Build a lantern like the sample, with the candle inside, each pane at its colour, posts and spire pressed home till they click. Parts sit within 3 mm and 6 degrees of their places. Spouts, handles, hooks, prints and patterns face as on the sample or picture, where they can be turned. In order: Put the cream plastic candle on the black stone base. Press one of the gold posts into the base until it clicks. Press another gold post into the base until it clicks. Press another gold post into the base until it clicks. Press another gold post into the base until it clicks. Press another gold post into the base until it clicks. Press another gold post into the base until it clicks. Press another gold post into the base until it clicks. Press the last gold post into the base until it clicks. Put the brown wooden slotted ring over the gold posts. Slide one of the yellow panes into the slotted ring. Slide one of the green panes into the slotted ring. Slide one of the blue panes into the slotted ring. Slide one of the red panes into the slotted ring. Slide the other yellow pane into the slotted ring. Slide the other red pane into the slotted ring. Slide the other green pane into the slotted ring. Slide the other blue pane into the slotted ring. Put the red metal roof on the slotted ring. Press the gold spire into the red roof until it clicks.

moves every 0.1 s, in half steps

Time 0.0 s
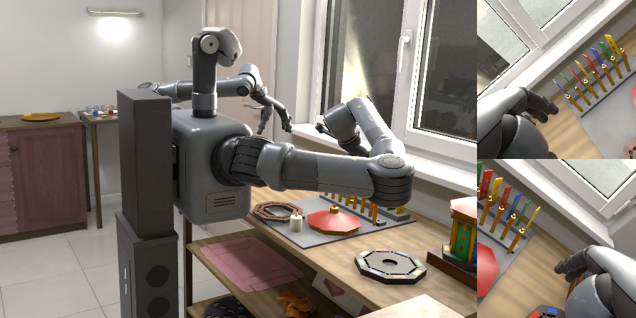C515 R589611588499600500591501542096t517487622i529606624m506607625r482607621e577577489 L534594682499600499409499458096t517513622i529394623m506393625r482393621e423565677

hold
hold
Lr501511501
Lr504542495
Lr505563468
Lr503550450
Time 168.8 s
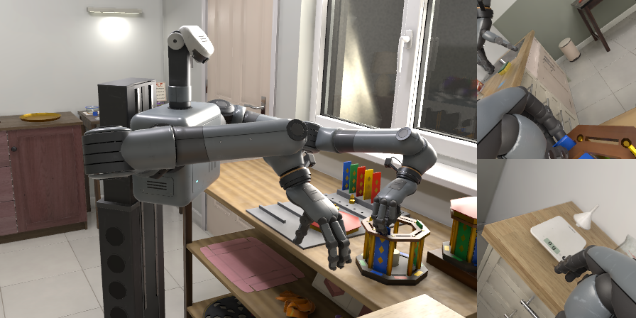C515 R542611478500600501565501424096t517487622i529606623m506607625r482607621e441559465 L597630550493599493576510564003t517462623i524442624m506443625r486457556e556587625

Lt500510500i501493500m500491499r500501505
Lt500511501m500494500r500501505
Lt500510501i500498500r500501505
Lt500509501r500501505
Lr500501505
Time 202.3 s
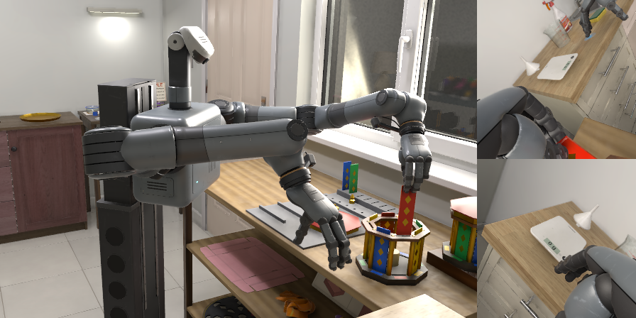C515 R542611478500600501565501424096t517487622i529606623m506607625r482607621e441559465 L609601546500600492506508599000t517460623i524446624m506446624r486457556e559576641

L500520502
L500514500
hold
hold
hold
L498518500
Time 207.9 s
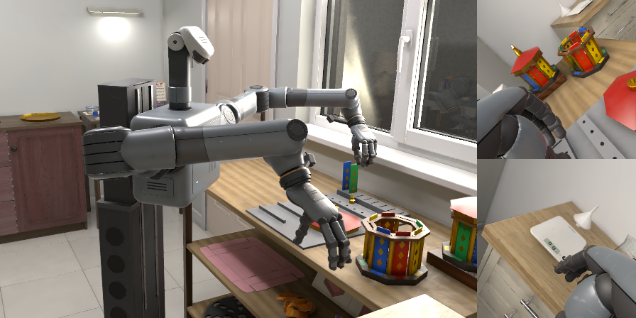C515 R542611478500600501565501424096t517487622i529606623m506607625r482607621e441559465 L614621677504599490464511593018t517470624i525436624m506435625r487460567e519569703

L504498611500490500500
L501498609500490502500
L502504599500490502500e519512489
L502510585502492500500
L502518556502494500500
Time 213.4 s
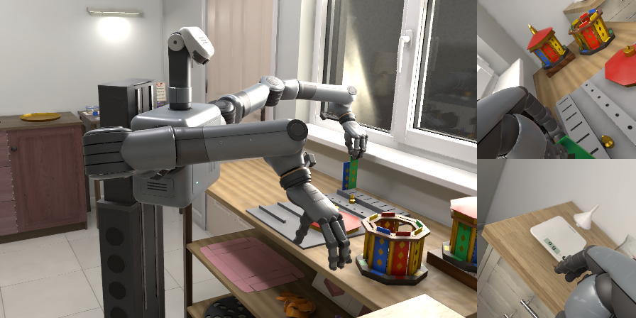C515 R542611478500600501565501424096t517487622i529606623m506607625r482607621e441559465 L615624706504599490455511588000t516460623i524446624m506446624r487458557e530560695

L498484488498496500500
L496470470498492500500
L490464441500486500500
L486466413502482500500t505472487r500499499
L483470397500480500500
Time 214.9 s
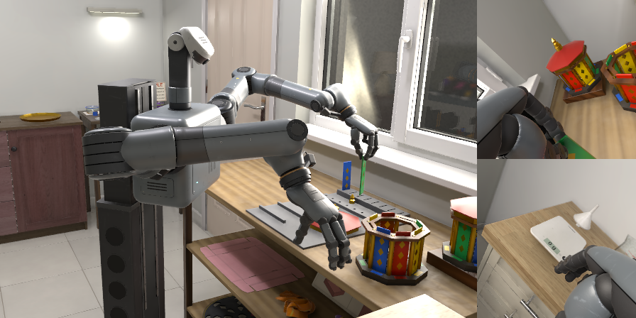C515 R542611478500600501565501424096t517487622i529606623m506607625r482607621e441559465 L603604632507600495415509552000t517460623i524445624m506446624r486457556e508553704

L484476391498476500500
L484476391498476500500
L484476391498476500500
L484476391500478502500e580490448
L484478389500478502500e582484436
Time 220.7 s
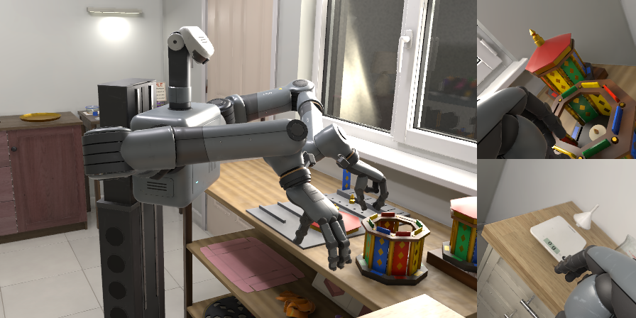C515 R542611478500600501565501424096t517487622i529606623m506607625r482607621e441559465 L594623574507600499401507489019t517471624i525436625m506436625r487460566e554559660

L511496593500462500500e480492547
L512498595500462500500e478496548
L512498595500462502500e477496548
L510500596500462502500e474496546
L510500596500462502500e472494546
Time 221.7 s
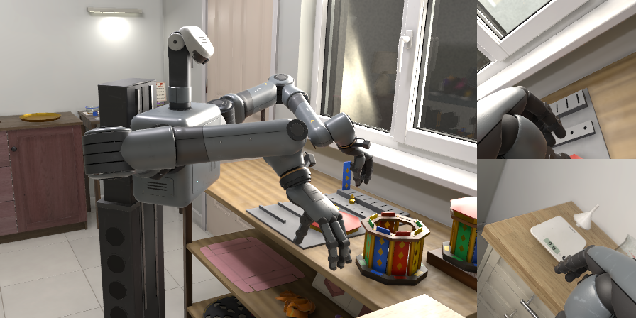C515 R542611478500600501565501424096t517487622i529606623m506607625r482607621e441559465 L600622626505600502432504427018t517471624i525436625m506436625r487460566e539557685

L512498595500462502500e471490526
L509498594500464502500
L509498594500464502500
L510498596500462502500
L512498595500462500500
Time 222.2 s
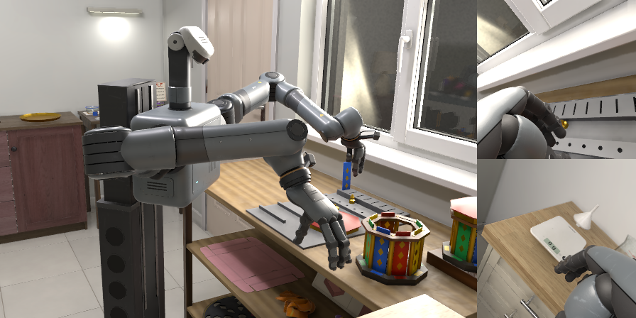C515 R542611478500600501565501424096t517487622i529606623m506607625r482607621e441559465 L603621652502600502462503408018t517471624i525436625m506436625r487460566e531556692

L512498595500464500500
L511498593500464502500
L510498596500462502500
L510498596500462500500
L512498595498462500500
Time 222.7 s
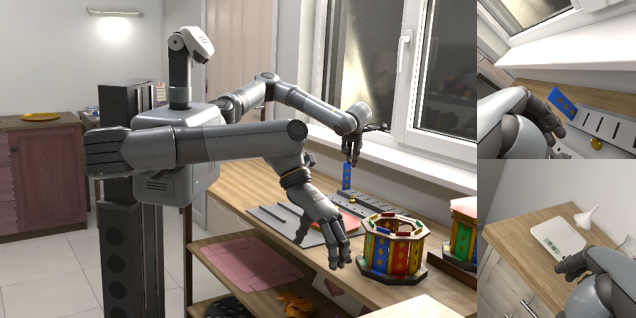C515 R542611478500600501565501424096t517487622i529606623m506607625r482607621e441559465 L607621678500600502496502400018t517471624i525436625m506436625r487460566e527556696

L511498593498464500500
L509498594500464500500e504498497
L510498596500462502500
L511496593500462502500
L509502590500466500500
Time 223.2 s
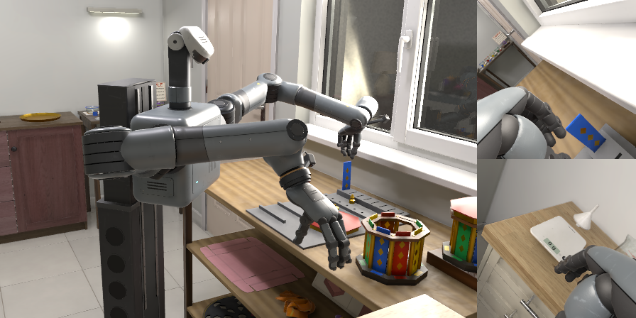C515 R542611478500600501565501424096t517487622i529606623m506607625r482607621e441559465 L610620703498600501531501405018t517471624i525436625m506436625r487460566e529557695

L510508581500468500500
L506516558500476500500
L504524530502484500500
L502518512502492500500
L500506502
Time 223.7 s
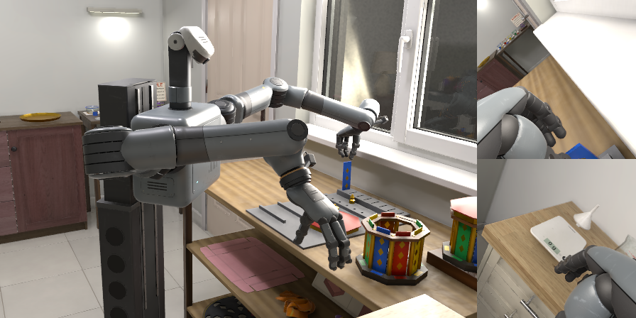C515 R542611478500600501565501424096t517487622i529606623m506607625r482607621e441559465 L611625714498600500547501412018t517471624i525436625m506436625r487460566e533561692

hold
hold
L500516502
L500532502
L500536500
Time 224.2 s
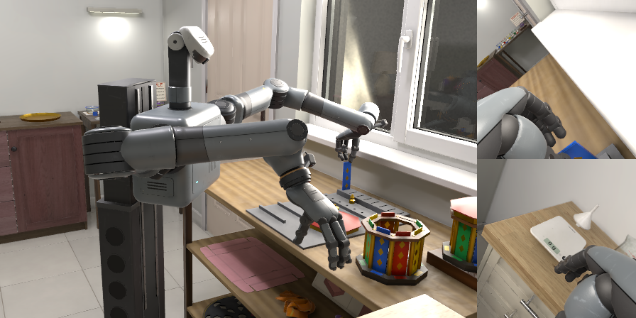C515 R542611478500600501565501424096t517487622i529606623m506607625r482607621e441559465 L611629714498600501547501412018t517471624i525436625m506436625r487460566e534562692

L502528500t500497500i500503500m500503500
L500516500t500495500i499505500m500505500
L498506500t500495500i499506500m500505500
Lt500495500i499506500m500505500
L500500500t500495500i499506500m500505500
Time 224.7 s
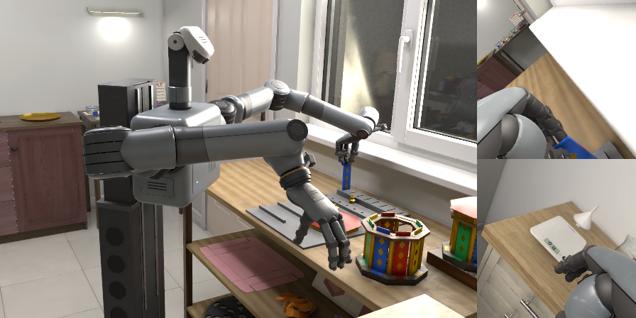C515 R542611478500600501565501424096t517487622i529606623m506607625r482607621e441559465 L611632714498600500546501411005t517464624i524443625m506443625r487460566e534563692

Lt500495500i499506500m500506500
Lt500495500i500505500m500506500
Lt501493497i500504498m500503498
Lt503481492i499509496m500507495r500500498
L500498500t504470486i499514493m500512492r500500497
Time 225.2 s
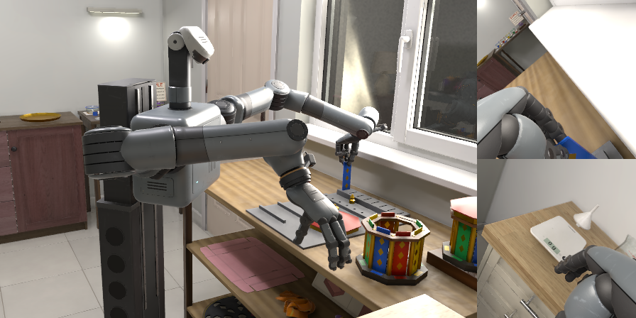C515 R542611478500600501565501424096t517487622i529606623m506607625r482607621e441559465 L611632714498600500546501411000t517461623i524446625m506446624r487460565e534563692

L500484500t504470486i499515493
L500466500i499516493m500514493r500500497
L498458498r500500497
L498462498t505471486r500500497
L500478500r500500497
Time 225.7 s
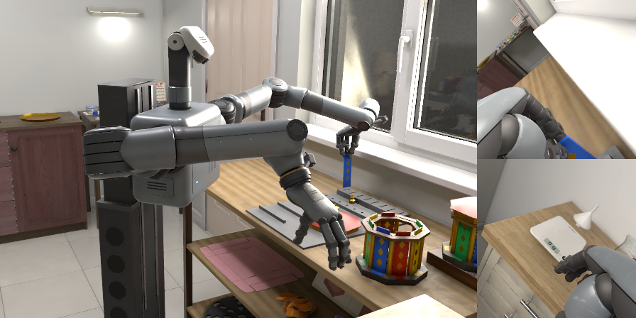C515 R542611478500600501565501424096t517487622i529606623m506607625r482607621e441559465 L611624714498600500546501411000t516461623i524446625m506446624r487460561e533561692

hold
Lr500499497
L500500500
L500498498
L501490482502502500500r500499499e497488496
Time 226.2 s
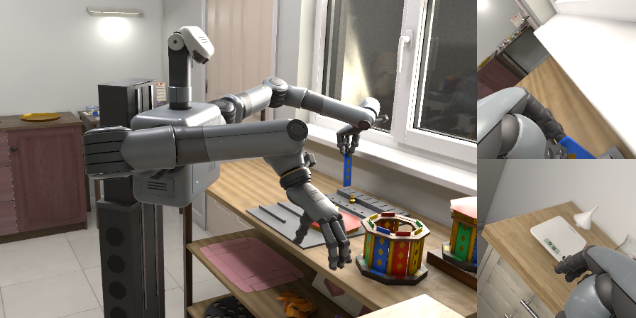C515 R542611478500600501565501424096t517487622i529606623m506607625r482607621e441559465 L611624714498600501546501411000t516461623i524446625m506446624r487459557e533561692

L502484459502508500500
L505478433500516500500
L506474412500524500500
L508474398502528500500
L509476394502528500500
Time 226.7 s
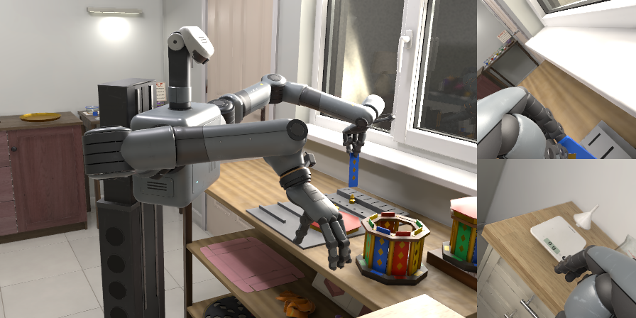C515 R542611478500600501565501424096t517487622i529606623m506607625r482607621e441559465 L613617692499600503528503404000t516461623i524446625m506446624r487458557e533558692

L511476391500528500500
L509476394500528500500e517488479
L507478394500528500500e521486475
L507478392500528500500
L507478392500528500500
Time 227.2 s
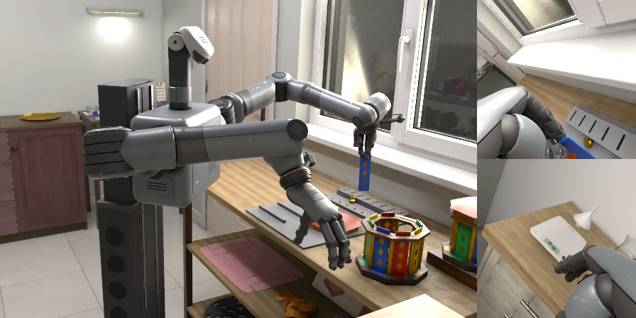C515 R542611478500600501565501424096t517487622i529606623m506607625r482607621e441559465 L615611663500600504502504400000t516461623i524446625m506446624r487458557e538555686

L509476394502528500500
L509476394502528500500
L509476392500528500500
L509478392500528500500e527484450
L509476392500530500500e524470442
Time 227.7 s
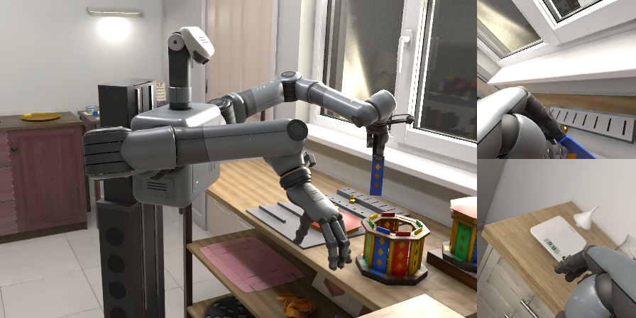C515 R542611478500600501565501424096t517487622i529606623m506607625r482607621e441559465 L617605634501600505475505403000t516461623i524446625m506446624r487458557e546553674

L507476394502530500500e522472440
L507476394502528500500e522482440
L507478394500528500500e517476435
L507478394500528500500e512476432
L507474394500528498500e512484432
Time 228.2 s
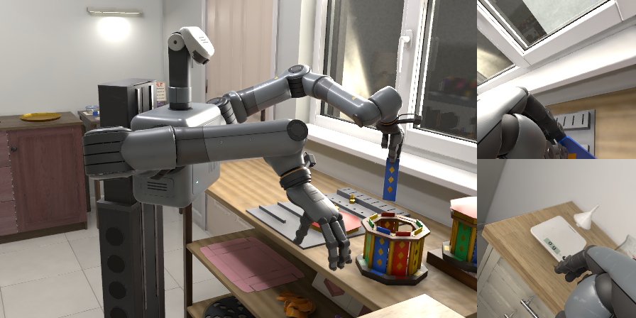C515 R542612478500600501565501424096t517487622i529606623m506607625r482607621e441559465 L619599604503600506450506413000t516461623i524446625m506446624r487458557e551546656

L507476394500528498500
L509478394502528500500
L508482398502528500500
L506492412500524498500
L505504433500520498500
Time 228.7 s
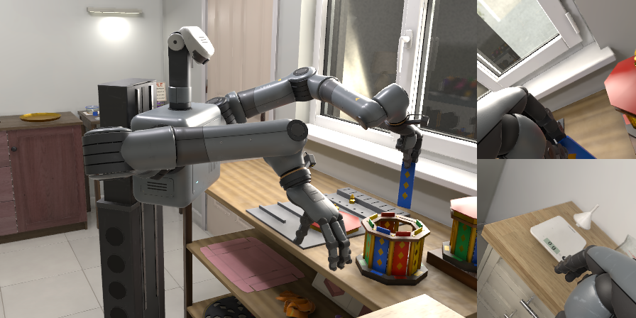C515 R542612478500600501565501424096t517487622i529606623m506607625r482607621e441559465 L621595578504600506431507428000t516461623i524446625m506446624r487458557e553546637

L503518461500514500500
L502528484500508500500e501506492
L502522498
hold
hold
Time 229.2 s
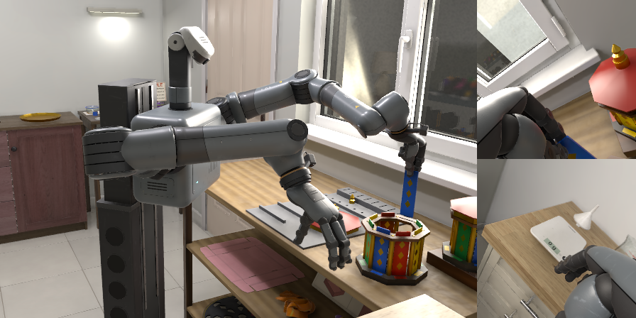C515 R542611478500600501565501424096t517487622i529606623m506607625r482607621e441559465 L621599574505600506427508432000t516461623i524446625m506446624r487458557e554548634

hold
L498506502
L501514504500498498500
L501520504
L500522500
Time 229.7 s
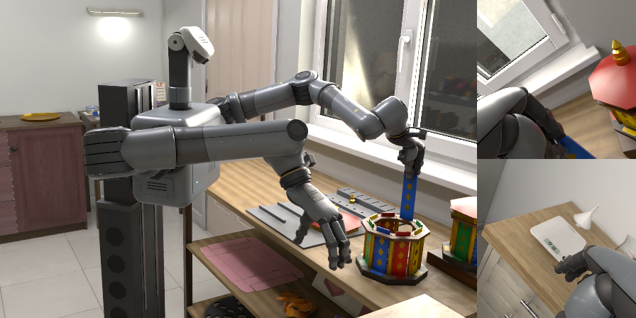C515 R542611478500600501565501424096t517487622i529606623m506607625r482607621e441559465 L621602575505600506428508431000t516461623i524446625m506446624r487458557e554549635

L500514500
hold
hold
L498518500
L500540500
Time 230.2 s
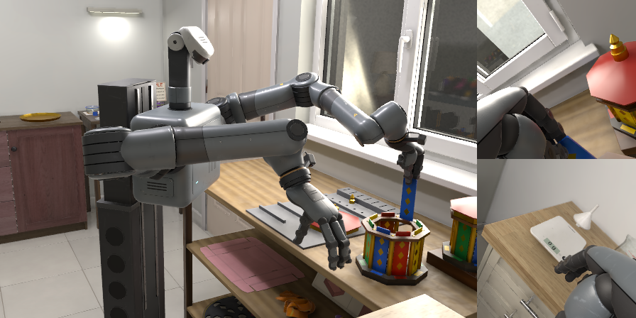C515 R542611478500600501565501424096t517487622i529606623m506607625r482607621e441559465 L621606575505600506428508431000t516461623i524446625m506446624r487458557e555551635

L500560500498502500500
L502568500
L500570502e507524495
L500568500t506472486i499517492m500514492r500499500
L500556498
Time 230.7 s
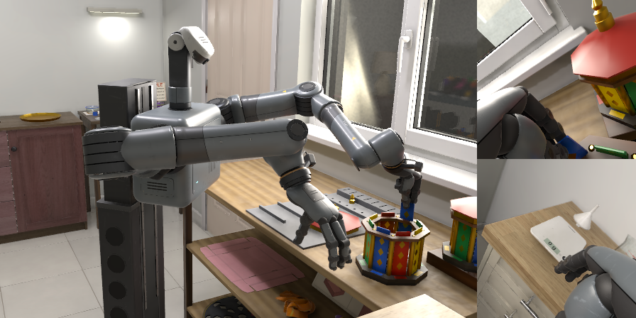C515 R542611478500600501565501424096t517487622i529606623m506607625r482607621e441559465 L621624575505600505427507432000t517460623i524446625m506446624r486457557e557558634

L500546500
L500534500
L500524502
L500510500
L498502500
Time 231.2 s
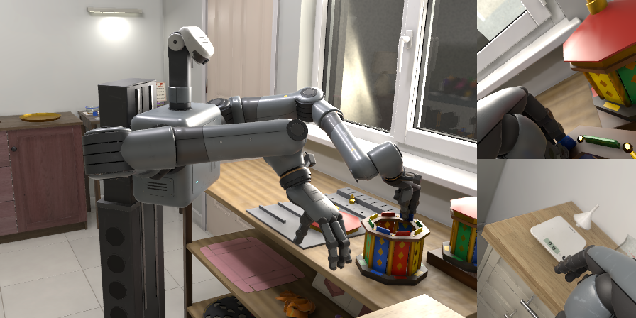C515 R542611478500600501565501424096t517487622i529606623m506607625r482607621e441559465 L621631574506600505427507432000t517461623i524446625m506446624r486457557e557562634

hold
hold
L500500500500500502500t504478491i499513495m500510495
Lt501492497i500504498m500504498
Lt500501500i500499500m500499500
Lt500501500i500499500m500499500
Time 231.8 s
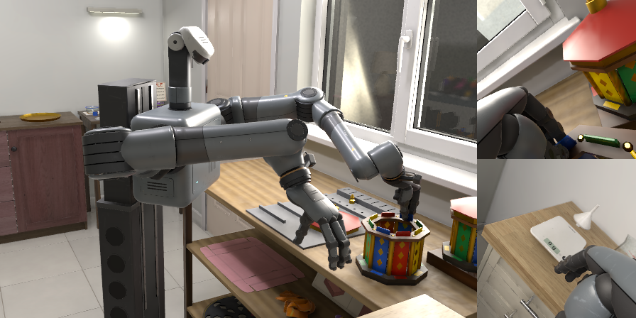C515 R542611478500600501565501424096t517487622i529606623m506607625r482607621e441559465 L621631575505600505427507432000t517462623i524445625m506445625r486457557e557562634

Lt500502500i500499500m500498500
Lt500502500i500498500m500498500
Lt500506500i501493500m500494500r500501501
Lt500510500i501492499m500492499r500501505
Lt500511501m500494500r500501505
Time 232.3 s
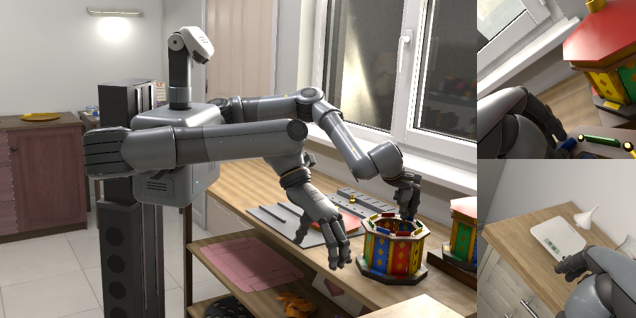C515 R542611478500600501565501424096t517487622i529606623m506607625r482607621e441559465 L621631575505600505427507432012t517467623i525438625m506439624r487458558e557562634

Lt500506500i500498500r500501505
L500496502t500502500i500497500m500497500r500501505
L500480502t500505500i501492500m500492500r500501504
L498464502t500511500i501487500m500487500r500501503
L488464516500494500500m500489500e494472517
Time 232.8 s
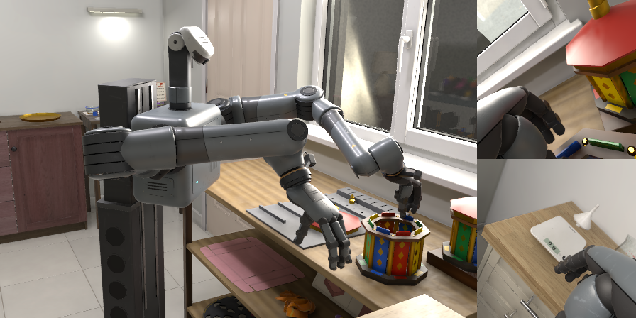C515 R542611478500600501565501424096t517487622i529606623m506607625r482607621e441559465 L621627575505600505427507432033t517478623i526428624m506428625r487459566e557560634

L477472534498488500500t500507500
L464482558498480500500
L452492575498474502500
L449502584498474502500
L449508582498474502500
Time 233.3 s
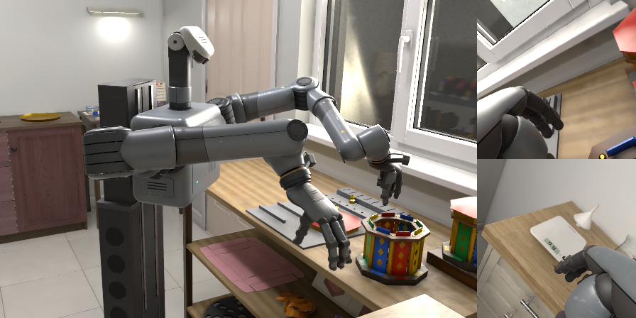C515 R542611478500600501565501424096t517487622i529606623m506607625r482607621e441559465 L611623591504600504441505420046t517484623i526422625m506422624r487460566e555555649

L447516582499472504500e483492565
L443522585499470504500e479494566
L444526587498470502500e477498566
L444528589498470502500
L444528591499468504500
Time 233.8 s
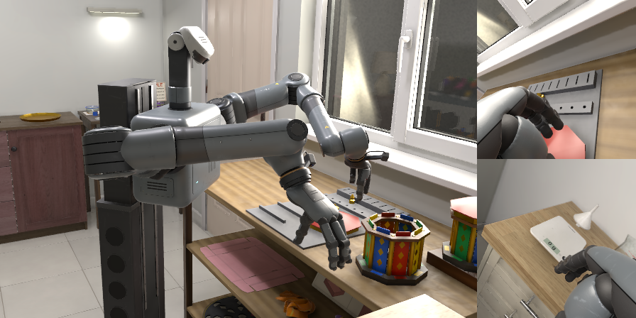C515 R542611478500600501565501424096t517487622i529606623m506607625r482607621e441559465 L596629614502600502464503407046t517485623i526422625m506422624r487460566e549554668

L446528587497470505500
L449530580496472503500
L455532569498474502500
L470534547500482502500
L485532524500488502500
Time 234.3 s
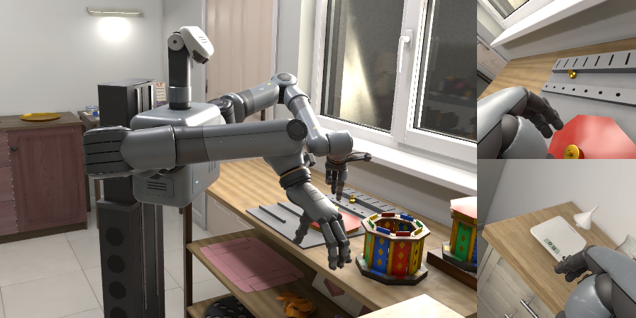C515 R542611478500600501565501424096t517487622i529606623m506607625r482607621e441559465 L584637633500600500488500401046t517485623i526422625m506422624r487460566e541556682

L495520509
hold
hold
hold
L500514502
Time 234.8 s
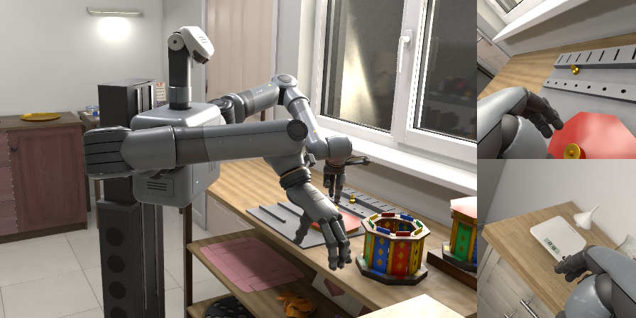C515 R542611478500600501565501424096t517487622i529606623m506607625r482607621e441559465 L583639634499600500490500400046t517485623i526422625m506422624r487460566e541557683

L500528502e505504495
L500536502e509506491
L500536500
L498530500
L500520500t500496500i500503500m500503500
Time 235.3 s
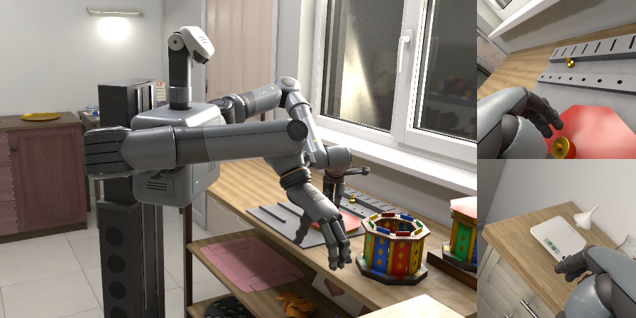C515 R542611478500600501565501424096t517487622i529606623m506607625r482607621e441559465 L583648635499600500490500400046t517485623i526422625m506422624r487460566e543559681

L500512500t500494500i500505500m500505500
hold
Lt500496500i500505500m500505500
L500500500t500496500i500504500m500505500
Li500504500m500505500
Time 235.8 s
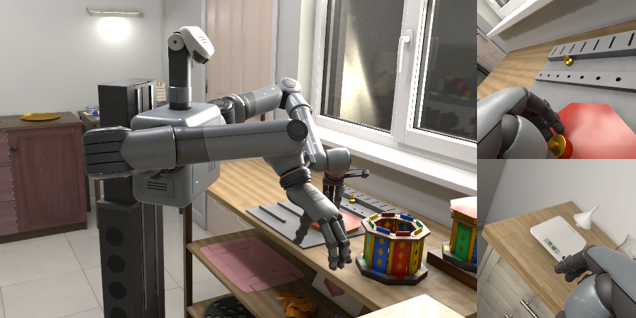C515 R542611478500600501565501424096t517487622i529606623m506607625r482607621e441559465 L583649635499600500490500400032t517478623i526429625m506429624r487460566e544560681

Lt500496500i500505500m500505500
Lt500496500m500505500
Lt500496500i500505500m500505500
Lt500499500i500505500m500505500
Lt500498500i500501500m500501500
Lt501490498i500503499m500503498r500500498
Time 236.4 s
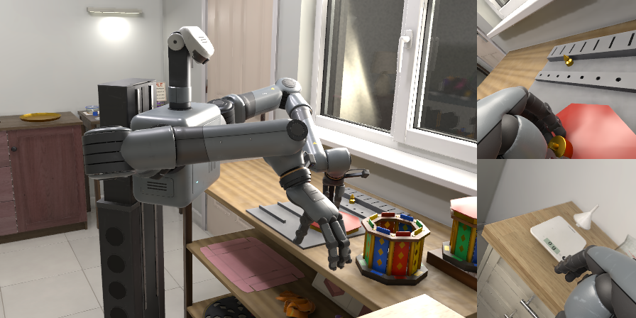C515 R542611478500600501565501424096t517487622i529606623m506607625r482607621e441559465 L583649635499600500490500400023t517475624i525435625m506436625r487460566e544560681

Lt502482495i500505498m500506497r500500497
Lt502481494i499508497m500508496r500500497
Lt502481495i499510498m500509497r500500497
Lt501483495i499510497r500500497
L498488500r500500497
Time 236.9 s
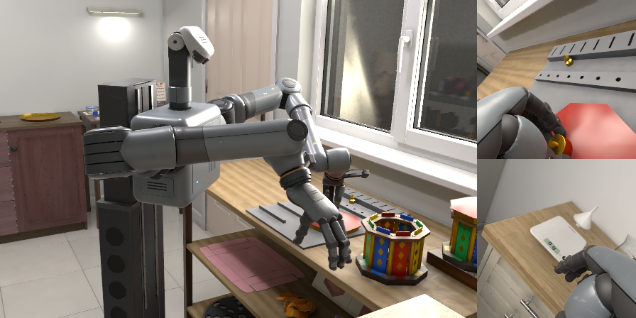C515 R542611478500600501565501424096t517487622i529606623m506607625r482607621e441559465 L583649635499600500490500400020t517472623i525435625m506436625r487460561e544560680

L498476500t501482495r500500497
L500470500
L500470500t502482495m500509496r500499498
L500478500
hold
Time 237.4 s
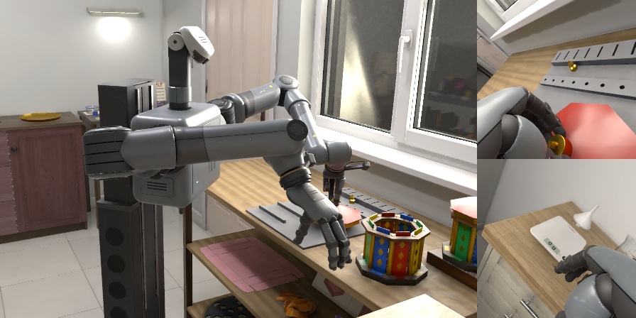C515 R542611478500600501565501424096t517487622i529606623m506607625r482607621e441559465 L583643635499600500490500400020t516472623i525435624m506436624r487459558e542558682

Lr500499499
hold
L500498498
L503484490500506500500
L507468477500514500500
L513454462500524500500
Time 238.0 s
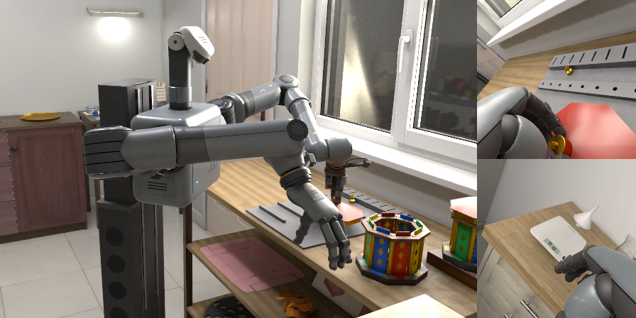C515 R542611478500600501565501424096t517487622i529606623m506607625r482607621e441559465 L584639631499600500483500401020t516472623i525435624m506436624r487458557e542557681

L517444451502534500500
L519440449500536500500
L519440447500536500500e504474483
L519440447500538500500
L519440447500538500500
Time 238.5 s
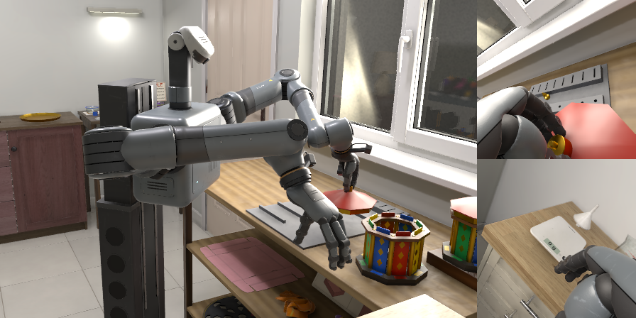C515 R542611478500600501565501424096t517487622i529606623m506607625r482607621e441559465 L589623617499600501450500413020t516472623i525436624m506436624r487458557e544552677

L517442447500536500500
L519442447500536500500
L520452445498536500500
L522466440498534498500
L523478436500534498500e514490468
